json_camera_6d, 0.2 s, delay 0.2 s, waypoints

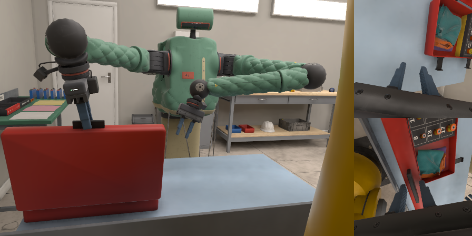R -233 8 688, 7 89 44, -20 -42 89, 28. L 24 68 1130, -36 93 -10, -91 -37 -17, 32. Base. Camera 504, 4 -97 -22
{"right": {"position": [-0.233, 0.008, 0.688], "rotation": [-0.978, 0.147, -0.146, -0.196, -0.422, 0.885], "gripper": 0.028}, "left": {"position": [0.024, 0.068, 1.130], "rotation": [0.196, -0.032, -0.980, -0.912, -0.373, -0.170], "gripper": 0.032}, "base": [0.000, 0.000, 0.000]}

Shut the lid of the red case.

{"right": {"position": [-0.233, 0.012, 0.691], "rotation": [-0.978, 0.148, -0.146, -0.196, -0.422, 0.885], "gripper": 0.028}, "left": {"position": [0.023, 0.068, 1.130], "rotation": [0.198, -0.037, -0.980, -0.909, -0.380, -0.169], "gripper": 0.032}, "base": [0.000, 0.000, 0.000]}
